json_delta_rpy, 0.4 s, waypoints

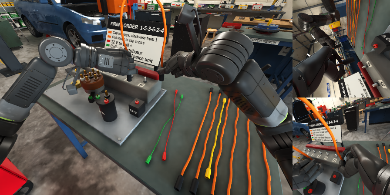R 557 -45 243, 37 70 -62, 88 -47 -1, 0, tips 18 41 106, 20 59 106, 7 45 63, -10 43 56, -22 42 51. L 593 55 233, 80 -41 -44, 45 89 -1, 0, tips 18 -37 106, 19 -53 108, 7 -45 62, -10 -43 56, -22 -42 51. Base. Head 0 30. Camera 174 0 444, 76 0 -65, 0 -100 0

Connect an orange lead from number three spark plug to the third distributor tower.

{"right": {"position": {"x": -0.1, "y": 0.6, "z": 0.1}, "rotation": {"roll": -0.1, "pitch": 0.0, "yaw": 0.0}, "thumb": {"thumb_x": 1.5, "thumb_y": 12.6, "thumb_z": -8.5}, "index": {"index_x": 0.7, "index_y": -10.0, "index_z": -4.4}, "middle": {"middle_x": 0.0, "middle_y": 0.0, "middle_z": 0.1}, "ring": {"ring_x": 0.3, "ring_y": 0.8, "ring_z": -0.9}, "little": {"little_x": 0.5, "little_y": 0.1, "little_z": -0.1}}, "left": {"position": {"x": -0.1, "y": 0.6, "z": 0.1}, "thumb": {"thumb_x": 1.3, "thumb_y": -12.8, "thumb_z": -6.7}, "index": {"index_x": 2.3, "index_y": 12.6, "index_z": -7.5}, "middle": {"middle_x": 0.0, "middle_y": 0.1, "middle_z": 0.0}, "ring": {"ring_x": -0.1, "ring_y": 0.0, "ring_z": 0.0}, "little": {"little_x": -0.4, "little_y": 0.1, "little_z": 0.0}}, "base": {"forward": 1.0, "left": 15.0, "turn_left": -0.9}, "head": {"pan": -0.1, "tilt": 0.1}}
